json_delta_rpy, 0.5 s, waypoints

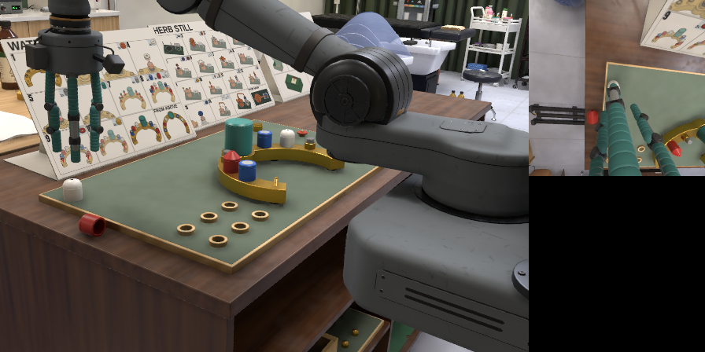R 722 72 114, 4 1 -100, 78 -62 2, 57. Base. Camera -75 669 426, 52 -78 -35, -82 -57 4

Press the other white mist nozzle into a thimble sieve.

{"arm": {"position": {"x": 5.7, "y": 3.4, "z": -18.7}, "rotation": {"roll": 0.0, "pitch": 0.1, "yaw": 0.0}}, "base": {"forward": 0.0, "left": 0.7, "turn_left": 0.0}}
